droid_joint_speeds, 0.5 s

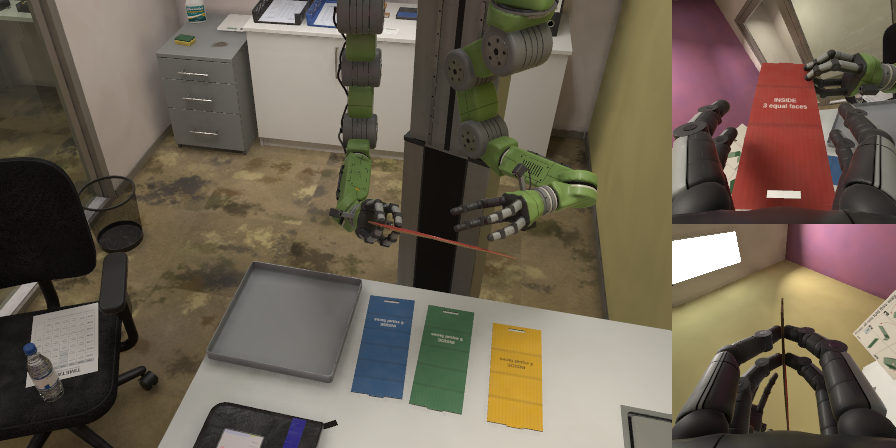R joints -28 -10 14 84 156 -47 30, 496 128 411, 51 69 51, 62 12 -78, 0, tips 18 -7 146, 18 5 146, -18 5 146, -18 -7 146. L joints 63 -52 64 90 131 -120 23, 400 275 417, 83 -56 -4, -50 -70 -51, 122, tips 18 69 147, 18 -69 147, -18 -66 148, -18 66 148. Torso joints 836. Base. Camera 1363 602 1250, -63 -44 -64, -55 83 -2

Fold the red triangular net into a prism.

[0.09, -0.01, 0.03, 0.00, -0.17, -0.05, 0.20, 1.00, 0.000, 0.000, 0.000, 0.000, 0.000, 0.000, 0.000, 0.000, 0.000, 0.000, 0.000, 0.000, -0.04, 0.07, -0.02, -0.05, 0.08, -0.03, -0.08, 0.21, 0.000, -0.028, 0.000, 0.000, 0.024, 0.000, 0.000, 0.023, -0.001, 0.000, -0.024, -0.002, 0.000, 0.000, 0.000, 0.000]
